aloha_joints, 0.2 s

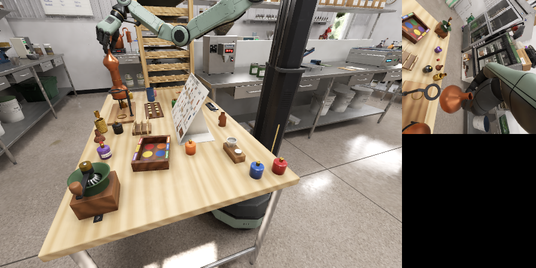R joints 11 57 65 37 -96 -84, 839 -22 402, 40 -8 -91, 21 98 1, 7, tips 20 37 149, 21 72 150, 8 54 76, -13 51 68. Torso joints 743. Base. Camera 315 986 486, 1 -85 -52, -100 -2 0
[0.193, 0.994, 1.140, 0.653, -1.673, -1.471, 0.06, 0.020, 0.037, 0.149, 0.021, 0.072, 0.150, 0.008, 0.054, 0.076, -0.013, 0.051, 0.068, 0.743, 0.000, 0.000, 0.000]

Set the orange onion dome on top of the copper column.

[0.238, 1.063, 1.040, 0.612, -1.609, -1.443, 0.00, 0.020, 0.051, 0.144, 0.023, 0.058, 0.145, 0.008, 0.054, 0.076, -0.013, 0.050, 0.068, 0.743, 0.000, 0.000, 0.000]
